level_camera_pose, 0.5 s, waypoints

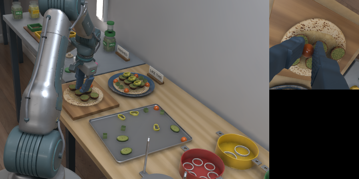R -158 777 1272, -13 98 13, -67 -18 72, 18. Base. Camera 868, 5 52 85, 100 -9 0
R460694568487598513433482572018 B500500500

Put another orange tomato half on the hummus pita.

R443698581489598515443481580014
